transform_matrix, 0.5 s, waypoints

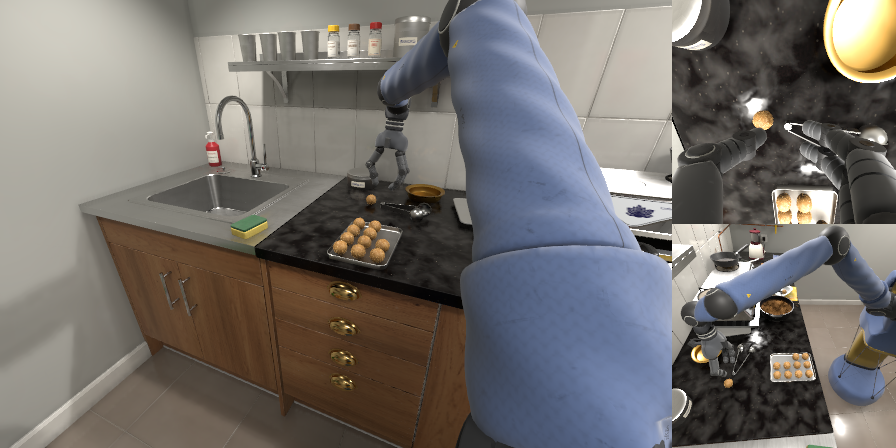R 743 -886 92, 3 13 -99, -95 -30 -6, 45, tips 0 -34 177, 15 33 178, -15 33 178. Base. Head -43 26. Camera 122 -70 421, 66 -61 -44, -68 -73 0
matrix: 0.302 -0.953 0.025 0.743 -0.946 -0.297 0.127 -0.886 -0.113 -0.062 -0.992 0.092; gripper: 0.045; thumb: 0.000 -0.034 0.177; index: 0.015 0.033 0.178; middle: -0.015 0.033 0.178
base: 0.000 0.000 0.000
head: -0.751 0.449

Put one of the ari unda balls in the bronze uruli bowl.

matrix: 0.795 -0.604 0.050 0.783 -0.606 -0.791 0.080 -0.861 -0.009 -0.094 -0.996 0.082; thumb: 0.000 -0.035 0.177
head: -0.749 0.451
